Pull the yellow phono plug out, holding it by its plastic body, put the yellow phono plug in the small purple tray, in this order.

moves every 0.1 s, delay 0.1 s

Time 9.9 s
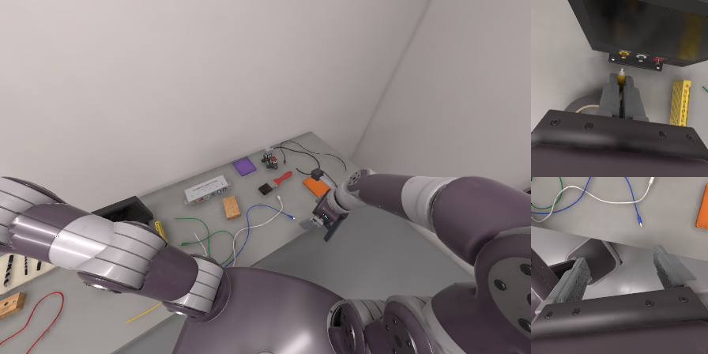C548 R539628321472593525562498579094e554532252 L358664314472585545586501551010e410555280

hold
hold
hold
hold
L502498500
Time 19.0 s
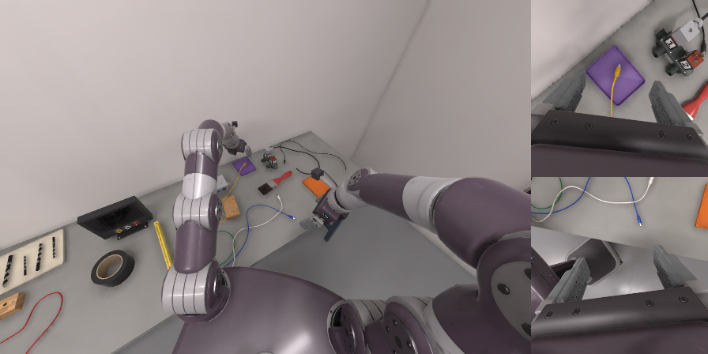C549 R539627321471593525562498579094e554532251 L468657426515588545595500469094e461573339

hold
hold
hold
hold
hold
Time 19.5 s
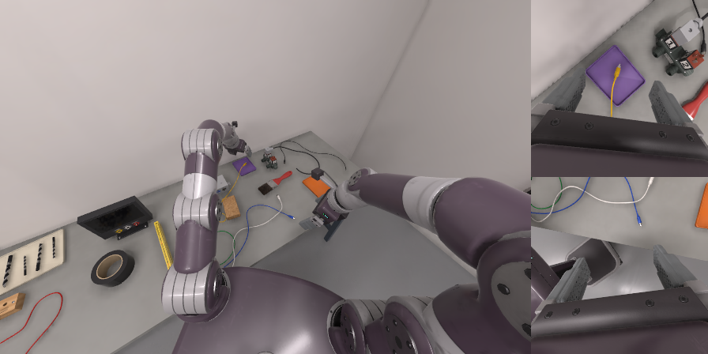C549 R539627321471593525562498579094e554532251 L468657426515588545595500469094e461573339

done
